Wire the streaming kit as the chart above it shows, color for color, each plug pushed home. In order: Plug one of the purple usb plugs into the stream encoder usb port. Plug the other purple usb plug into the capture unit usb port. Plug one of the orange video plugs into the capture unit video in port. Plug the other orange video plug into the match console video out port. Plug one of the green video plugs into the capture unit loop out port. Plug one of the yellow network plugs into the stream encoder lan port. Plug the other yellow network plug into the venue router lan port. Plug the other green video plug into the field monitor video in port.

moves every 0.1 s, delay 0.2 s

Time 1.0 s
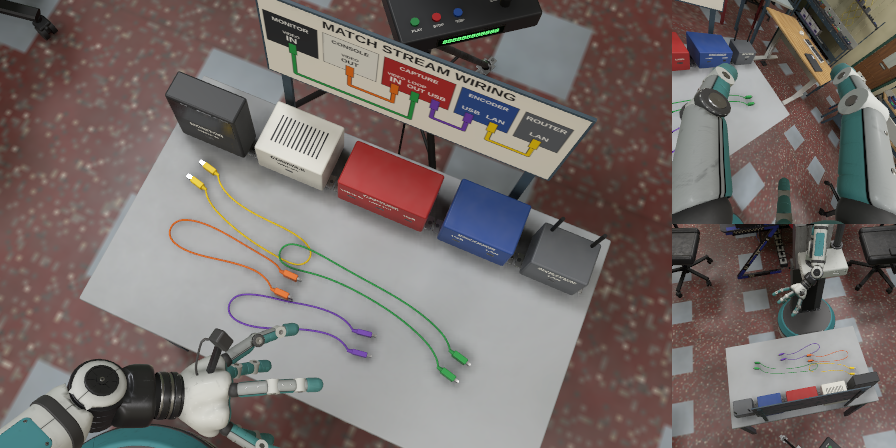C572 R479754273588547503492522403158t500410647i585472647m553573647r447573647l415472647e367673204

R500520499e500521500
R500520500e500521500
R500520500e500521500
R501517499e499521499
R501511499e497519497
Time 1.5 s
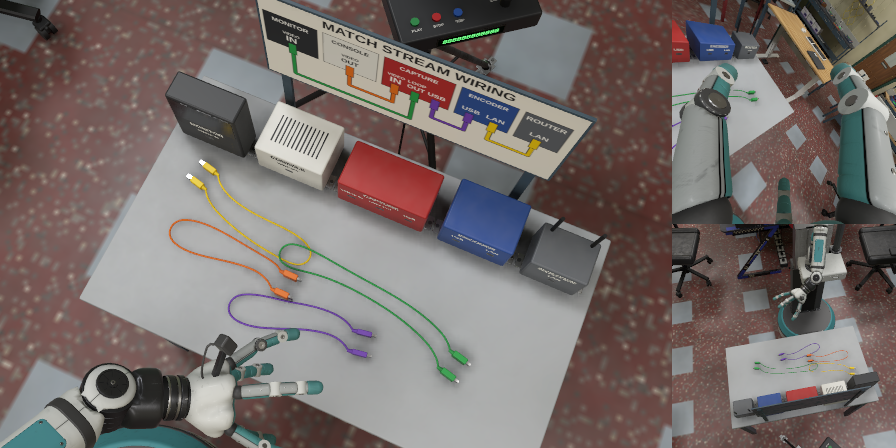C572 R478765273588547503492522403158t500410647i585472647m553573647r447573647l415472647e367684204

R500505499e498511497
R500501499
hold
hold
hold
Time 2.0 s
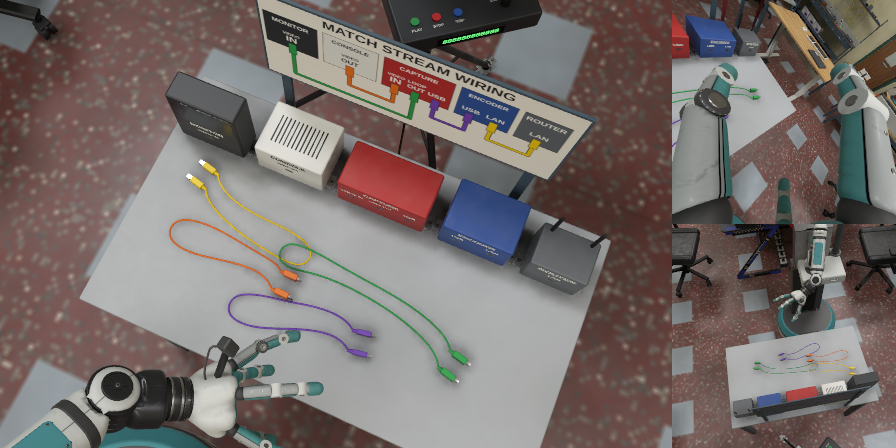C572 R479768273588547503492522403158t500410647i585472647m553573647r447573647l415472647e366689203

B501499500
B504491500
B510478501
B516463501
B521453501
B523448501
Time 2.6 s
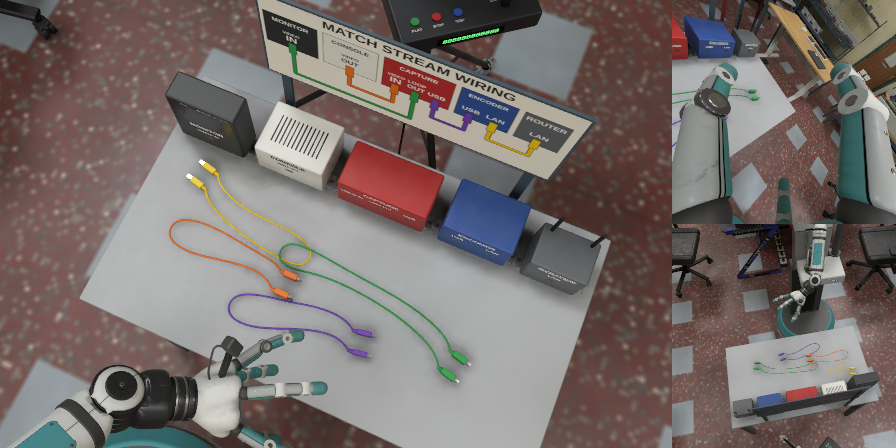C572 R487768272588547503492522403158t500410647i585472647m553573647r447573647l415472647e375689203

B523449501
B521454501
B517464501
B510478501
hold
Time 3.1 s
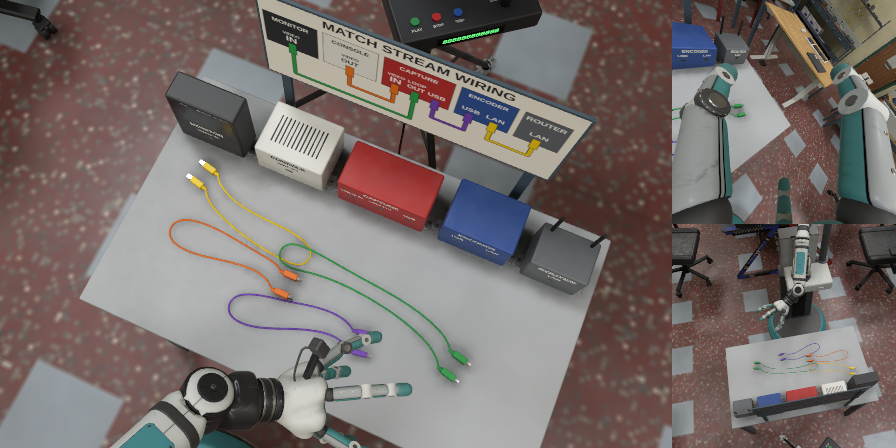C572 R514768272588547504492522403158t500410647i585472647m553573647r447573647l415472647e402689202

hold
hold
hold
hold
hold
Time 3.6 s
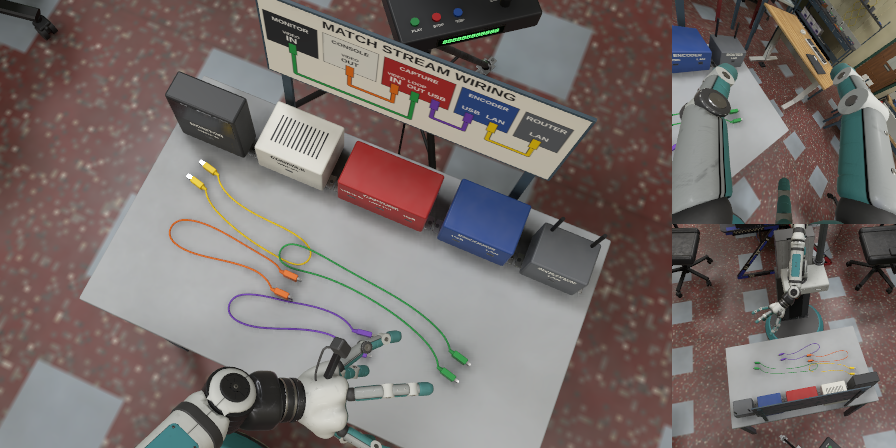C572 R516768272588547504493522403158t500410647i585472647m553573647r447573647l415472647e404689202

hold
hold
hold
hold
R500501500501501501500
R499503500503501502500
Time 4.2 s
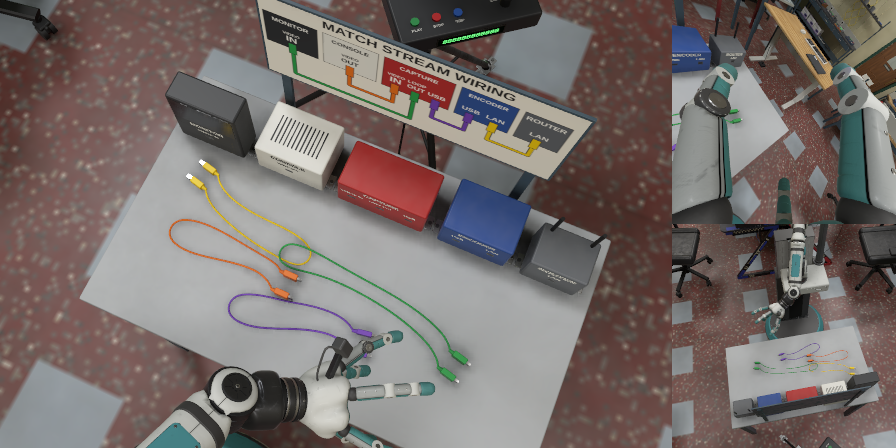C572 R517768272588547504493522403158t500410647i585472647m553573647r447573647l415472647e404689202

R498506501506502503500
R497508502508504504500
R495510503510505505500
R494512504511505507500
R493514504513506508500
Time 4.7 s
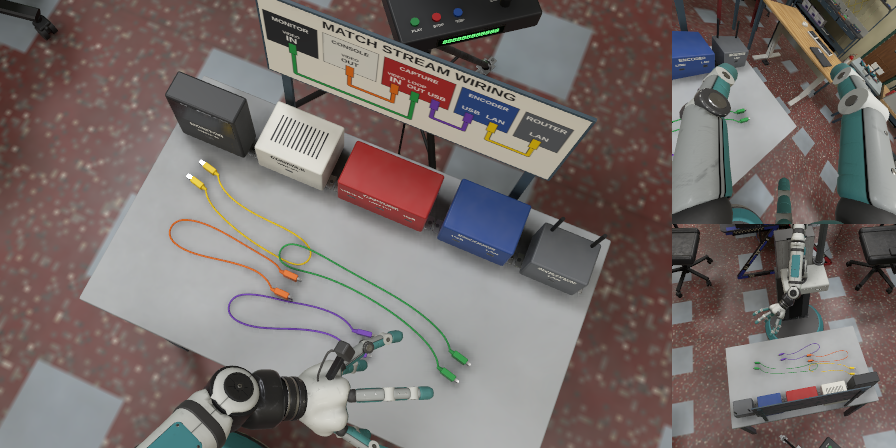C572 R515772274586552505486532406158t500410647i585472647m553573647r447573647l415472647e405689203

R493515505516508509500
R491517507518510510500
R489517509519511511500
R488518510520512512500
R487518511522514513500
